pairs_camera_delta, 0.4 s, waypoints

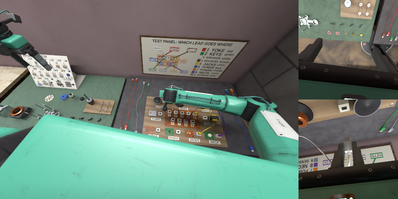R 129 -44 748, 7 -11 99, -99 -9 6, 17. L -503 -151 442, 0 53 85, 98 17 -11, 110. Base. Camera 761, 0 -53 -85

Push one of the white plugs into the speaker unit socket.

R: position x=+0 y=+27 z=+46 rotation rx=+0.1 ry=+0.1 rz=-0.1 grip=-17 | L: position x=+0 y=+0 z=+0 rotation rx=+0.0 ry=+0.0 rz=+0.0
